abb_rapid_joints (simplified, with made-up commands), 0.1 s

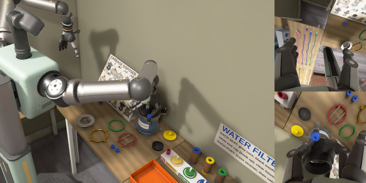R joints 121 61 -129 101 -75 12 2, 507 -408 202, 1 1 -100, -58 82 0, 28, tips 0 -27 146, 23 102 130, 0 19 146, -23 100 131. L joints 140 40 -126 114 -75 33 -114, 477 236 348, 0 0 -100, 0 -100 0, 126, tips 0 76 145, 23 -74 147, 0 -74 147, -23 -74 147. Torso joints 775. Base. Camera -438 -1032 1201, 64 48 -60, 64 -76 7
T_ROB_R: MoveAbsJ [120.8,60.5,-128.6,101.3,-75.2,12.1,2.2], v10, fine, tool0;
T_ROB_R: g_MoveTo 28.0;
T_ROB_R: Set_thumb [0.0,-27.1,145.6];
T_ROB_R: Set_index [23.0,101.6,130.1];
T_ROB_R: Set_middle [0.0,18.6,145.6];
T_ROB_R: Set_ring [-23.0,100.0,131.5];
T_ROB_L: MoveAbsJ [140.1,40.5,-126.2,114.4,-74.6,32.9,-113.6], v10, fine, tool0;
T_ROB_L: g_MoveTo 126.1;
T_ROB_L: Set_thumb [0.0,75.7,144.9];
T_ROB_L: Set_index [23.0,-74.0,146.6];
T_ROB_L: Set_middle [0.0,-74.0,146.6];
T_ROB_L: Set_ring [-23.0,-74.0,146.6];
Set_torso [774.9];
Set_base [0.0,0.0,0.0];

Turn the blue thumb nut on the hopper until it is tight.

T_ROB_R: MoveAbsJ [121.7,62.8,-128.9,102.6,-76.3,11.6,1.4], v100, fine, tool0;
T_ROB_R: g_MoveTo 18.4;
T_ROB_R: Set_thumb [0.0,-24.1,145.1];
T_ROB_R: Set_index [23.0,103.2,129.4];
T_ROB_R: Set_middle [0.0,22.4,146.5];
T_ROB_R: Set_ring [-23.0,102.9,128.5];
T_ROB_L: MoveAbsJ [140.2,40.6,-126.2,114.5,-74.6,32.9,-113.5], v10, fine, tool0;
Set_base [-0.1,0.1,0.0];
